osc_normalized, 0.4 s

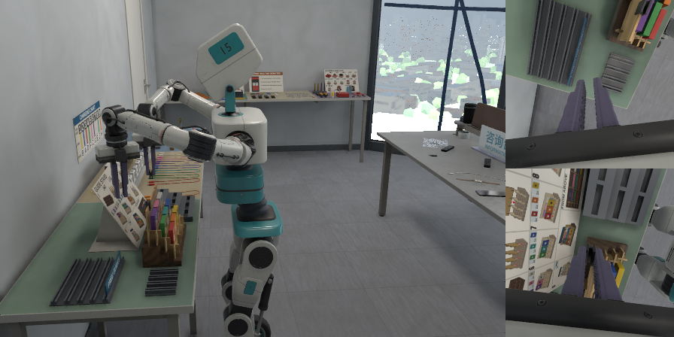R 407 -55 255, 0 -1 -100, -100 -3 0, 13. L 451 370 322, 1 -1 -100, -91 -42 -1, 14. Base. Camera 157 1817 864, -9 -95 -31, -100 10 0

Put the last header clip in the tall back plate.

[-0.107, 0.512, 0.142, -0.003, 0.008, -0.058, 1.00, 0.000, 0.000, 0.000, 0.000, 0.000, 0.000, 0.79, 0.000, 0.000, 0.000]
